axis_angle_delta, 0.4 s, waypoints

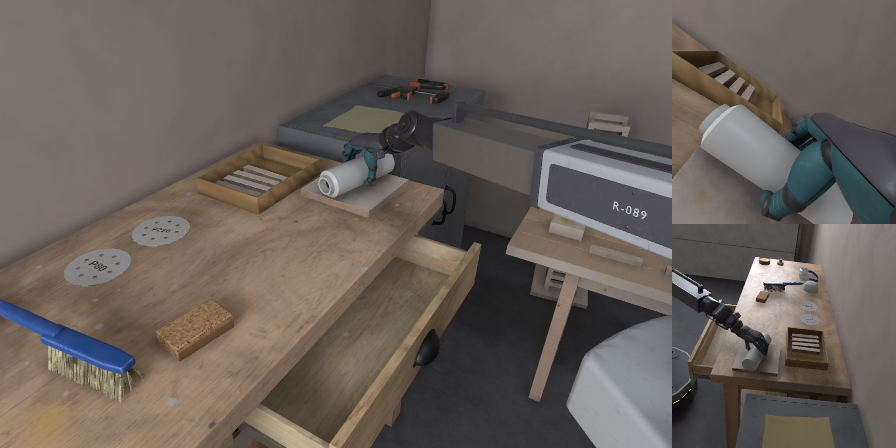R 876 282 936, 28 16 -95, 82 47 33, 66, tips 15 5 122, 21 84 123, 4 88 123, -12 90 120, -28 92 103. Camera -212 574 1470, 83 -18 -52, -22 -98 0

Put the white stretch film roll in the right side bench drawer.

position: 0.0 0.0 0.0; rotation: -0.52 -0.14 0.84 0.1; gripper: 4.9; thumb: 0.0 0.4 0.0; index: 0.0 -0.5 0.0; middle: 0.0 -0.4 0.0; ring: 0.0 -0.8 0.0; little: 0.0 -0.1 0.1
